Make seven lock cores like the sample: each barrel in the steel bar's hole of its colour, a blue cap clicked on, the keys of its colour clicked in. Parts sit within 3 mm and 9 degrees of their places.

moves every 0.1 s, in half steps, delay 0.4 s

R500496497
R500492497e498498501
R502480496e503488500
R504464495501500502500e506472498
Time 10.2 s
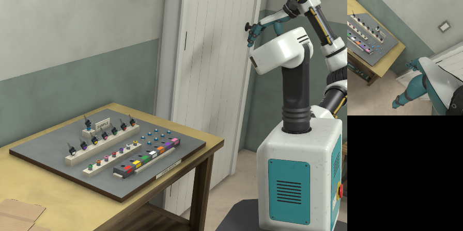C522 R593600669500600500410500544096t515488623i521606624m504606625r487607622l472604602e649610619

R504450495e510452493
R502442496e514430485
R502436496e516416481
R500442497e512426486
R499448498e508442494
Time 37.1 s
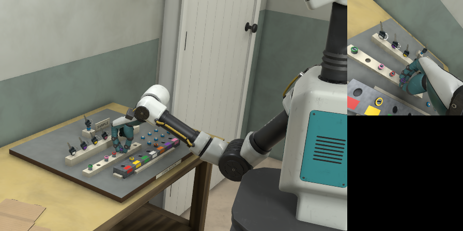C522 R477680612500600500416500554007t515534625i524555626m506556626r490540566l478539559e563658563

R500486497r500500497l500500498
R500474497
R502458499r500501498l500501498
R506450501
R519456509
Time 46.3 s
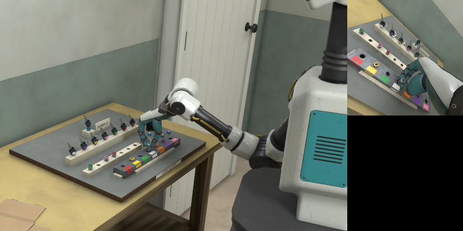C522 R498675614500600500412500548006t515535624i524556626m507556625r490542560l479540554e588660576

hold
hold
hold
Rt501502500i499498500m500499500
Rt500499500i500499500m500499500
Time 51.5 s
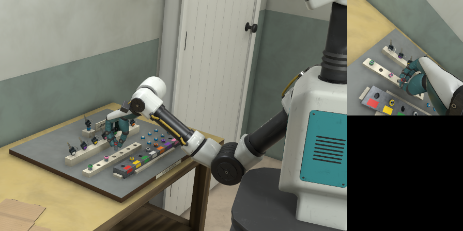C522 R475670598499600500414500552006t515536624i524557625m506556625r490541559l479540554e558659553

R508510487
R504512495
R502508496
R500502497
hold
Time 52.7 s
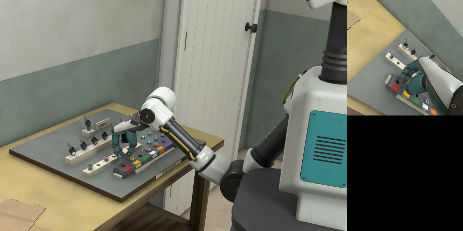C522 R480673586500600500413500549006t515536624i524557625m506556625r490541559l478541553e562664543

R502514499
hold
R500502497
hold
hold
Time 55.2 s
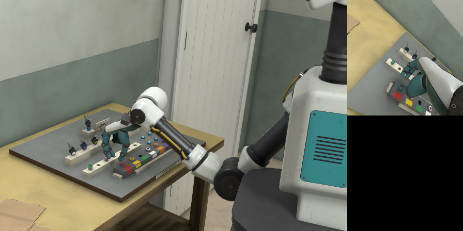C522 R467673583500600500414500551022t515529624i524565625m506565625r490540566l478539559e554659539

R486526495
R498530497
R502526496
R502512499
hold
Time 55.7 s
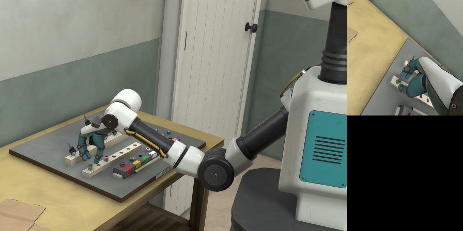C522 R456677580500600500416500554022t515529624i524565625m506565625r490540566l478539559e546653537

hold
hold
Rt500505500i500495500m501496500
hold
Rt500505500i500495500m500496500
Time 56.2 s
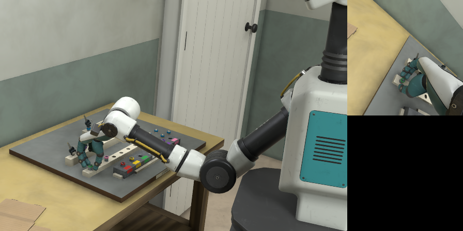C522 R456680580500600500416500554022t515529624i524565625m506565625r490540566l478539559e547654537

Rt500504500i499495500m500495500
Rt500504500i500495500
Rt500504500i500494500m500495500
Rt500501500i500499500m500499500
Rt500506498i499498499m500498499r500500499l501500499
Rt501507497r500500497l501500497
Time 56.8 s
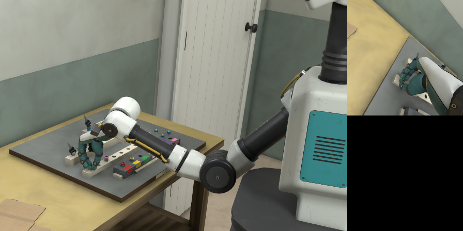C522 R456680580500600500416500554008t515535625i524557626m507558625r490540566l478539559e547654537

Rt501508498i499496499m500496499
R502492496r500500497l500500497
R502484496i499495498r500500497
R500470497t500506498l500501498
R502454499
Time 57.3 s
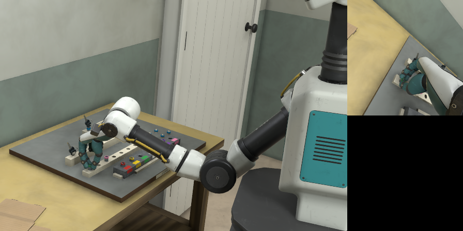C522 R456680581500600500416500554006t516537624i524557626m507558626r490540563l479539557e547654537

R507450502t500507498r500501499l500501499
R518460507499498498500
R538476521
R560488538500496500500i499497499r499501499l500500499
R578496549
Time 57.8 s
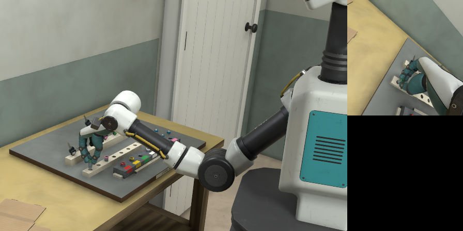C522 R456673581499600500416499554006t515536625i524556625m507557626r490540560l479541554e545653537

R588496555500496500500
R590496555500496500500
R590496555500496500500
R584496553499496498500
R574496547499496498500
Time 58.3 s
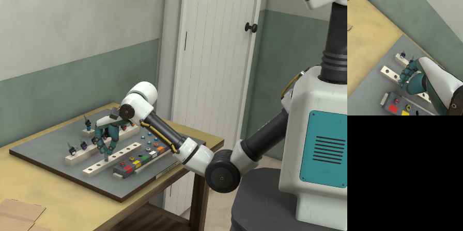C522 R471670591500600500414500552006t515536625i524556625m507557626r490541559l478541553e555659546

R554498532
R532504516500498500500
R514508505
R504510499
R500508497
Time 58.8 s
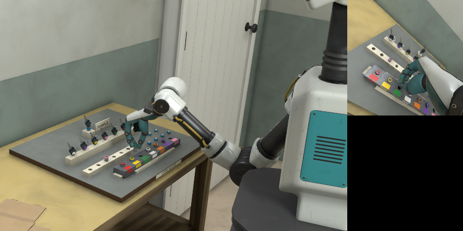C522 R491670604500600500413500549006t515536625i524556625m507557626r490541559l478541553e575663565

R500504497
hold
hold
R502502499
R502508499
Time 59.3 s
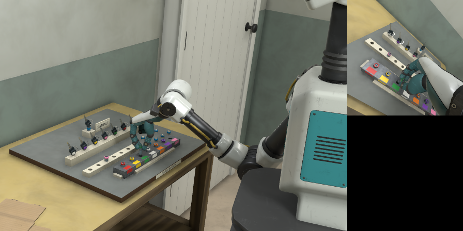C522 R492673604500600500412500548006t515536625i524556625m507557626r490541559l478541553e578663566

R502514499
R500514497
R500514497m499496498
R500514497
hold
hold
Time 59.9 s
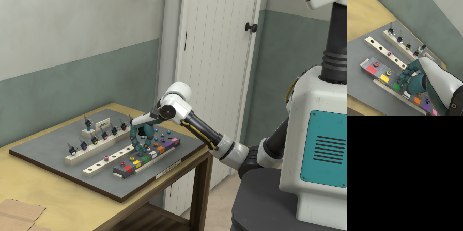C522 R492675605500600500412500548006t515536625i524556625m507557626r490541559l478541553e579664565

hold
Rt500505499i500498500m500498499
Rt500502500i500499500m500499500
Rt500499500i500501500m500501500
Rt500497500i500503500m500503500
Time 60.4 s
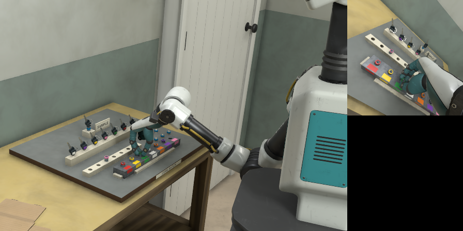C522 R492678605500600500412500548006t515536625i524556625m506557625r490541559l478541553e580665564

Rt500495500i500505500m500505500
Rt500493500i500507500m500508500r500500502l500500502
Rt500495500m500505500l500500503
Rl501498505
Rt500500499r500500502l501498503
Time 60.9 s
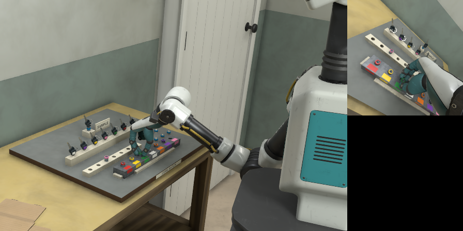C522 R492678605500600500412500548012t515533625i524560626m506560625r490541559l478541553e580665564

Rl501499503
Rr500500502
R500488497r500500502
R500478497r500500502
R494470495
R480470490500502500500r500499501
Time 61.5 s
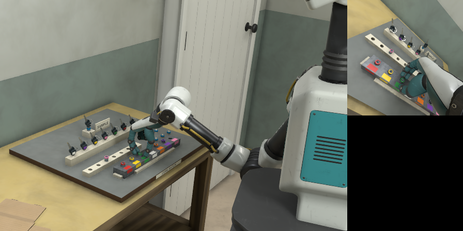C522 R492678605500600500412500548022t515529624i524565626m506565626r490541563l479539559e580665564

R451478481500504500500r500499501
R424488474500506500500
R405496468502506499500
R405498468502506499500
R424502474
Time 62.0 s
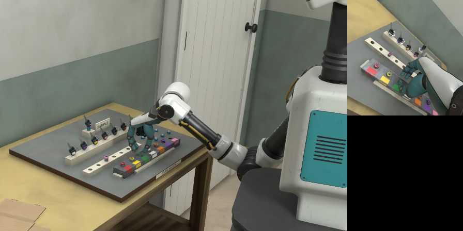C522 R490673604500600500413500549022t515529624i524565626m506565626r490541565l479539560e572663562

R450506482501504502500
R476518491
R494528495
R502530499
R502520499
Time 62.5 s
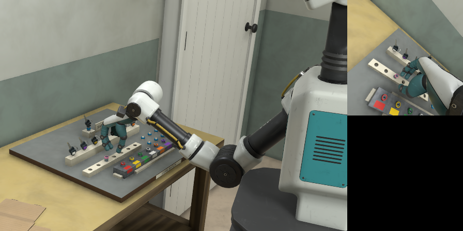C522 R468673597501600500415501553022t515529624i524565626m506565626r490540566l479539560e553657551

R500508497
hold
hold
hold
Rt500504501i500493500m500495500
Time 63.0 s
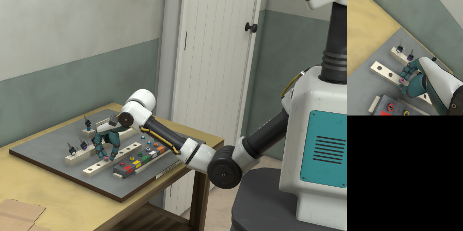C522 R466680596500600500416500554022t515529624i524565626m506565626r490540566l479539560e554658550

hold
Rt500505500i499493499m500494500
Rt500506499i499493499m500494499
Rt500506500i500494500m500494500
Rt499500500i500498500m500497500
Rt500504498i499499499m500499499l500500499
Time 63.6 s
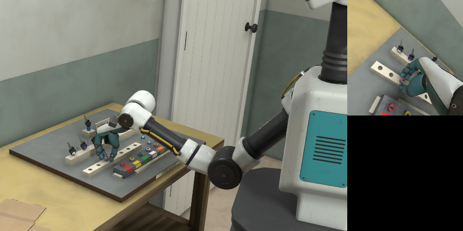C522 R466680596500600500416500554012t515533625i524558626m506560626r490540566l479539560e554658549

Rt500507497m500498498r500500497l500500497
Rt501506498m500499498
Rt500504499i500498499m500498499r500500497l501500497
R503492498r500501497l501501498
R502484499
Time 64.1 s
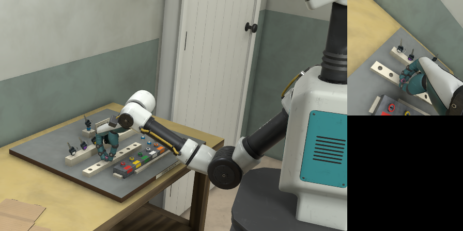C522 R466680596500600500416500554007t515534624i524555626m506557626r490540566l479539559e554658549

R502468499
R500452497
R507450502
R518462511
R537478530500498500500r500501499l500500499
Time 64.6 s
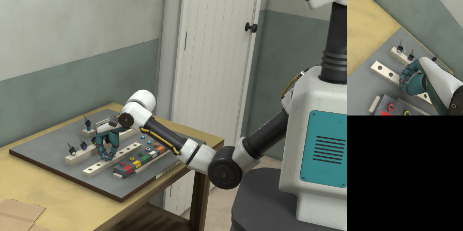C522 R466677596500600500416500554007t515535624i524556625m506557625r490541561l479540555e553657550

R558488549
R575494564500498500500
R581496569500498500500
R581496569500496500500r500500499
R582496571
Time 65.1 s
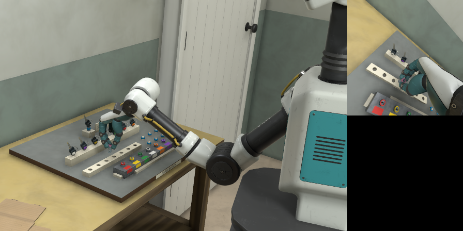C522 R473670602500600500415500553007t515535624i524556625m506557625r490542560l479540554e557657557

R582496571500496500500t500505499m500497499
R581496569
R581496569500498500500
R581496569500498500500
R577496567500496500500t500503499m500498499
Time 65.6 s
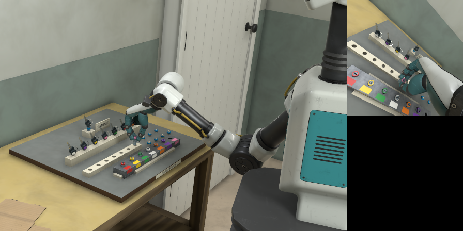C522 R493670621500600500414500551006t515535624i524556625m506557625r490542559l479540554e580656579

R570496561
R552498544r500500501
R531502525
R512508509l500500501
R503512500
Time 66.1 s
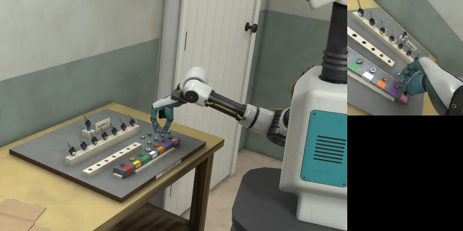C522 R511670637500600500413500549007t515535624i524556625m506557625r490542559l479540554e609637601

R500510497
hold
hold
hold
R499502498
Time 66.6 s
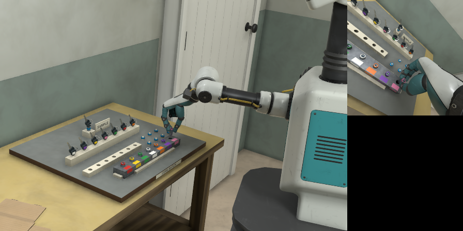C522 R517672642500600500413500549007t515535624i524556625m506557625r490542560l478540555e614631604

R499506498
R499512498
R500514500
R502516499
R500514497
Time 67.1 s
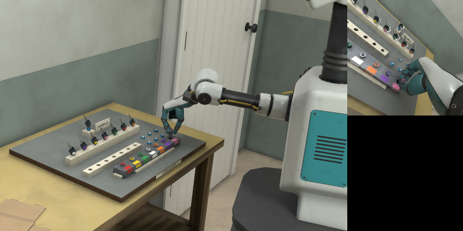C522 R517674642500600500413500549007t515535624i524556625m506557625r490542560l478540555e614632603

R500508497
R500502497
hold
hold
hold
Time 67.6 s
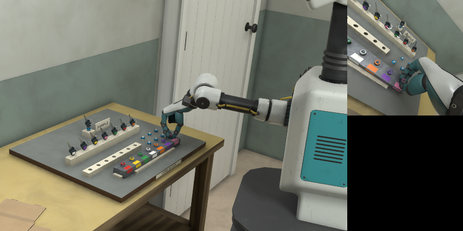C522 R516678643500600500413500549007t515535624i524556625m506557625r490542560l478540555e613636601

hold
Rt500502499m500499499
Rt500501500i500499500m500499500
Rt500499500i500501500m500501500
Rt500497500i500503500m500503500
Rt500495500i500505500m500505500
Rt500494500i500510500m500508500r500500502l500500502
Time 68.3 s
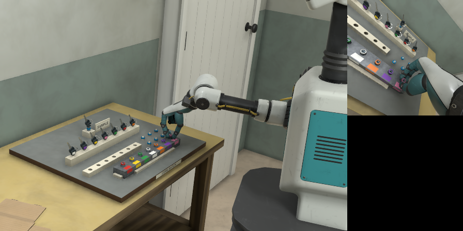C522 R517678642500600500413500549007t515535624i524556625m506557625r490542560l478540555e613636601

Ri500510500m500506500l501499503
Ri500505500m500503500r500500502
R500494497i499500500r500500502l500499502
R500486497i500498500r500500502l500500502
R499476498i500499500
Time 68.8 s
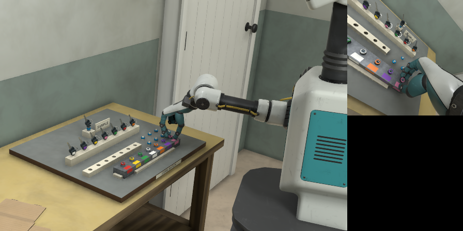C522 R517678643500600500413500549022t515528624i524566625m506565625r490541562l478540557e613636601

R494466502r500499501
R486462505r500499501
R486472505r500499501
R488486504
Rr500500501
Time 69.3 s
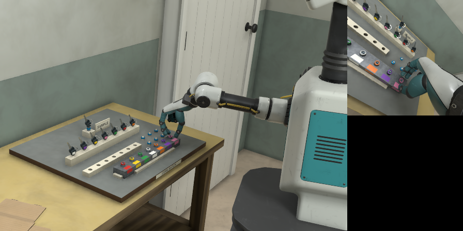C522 R516674643500600500413500549023t515528624i524566625m506566625r490541565l479539559e613633602

hold
hold
hold
Rt500496501i500506501m500497498
Rt499484503i497519503m499484486
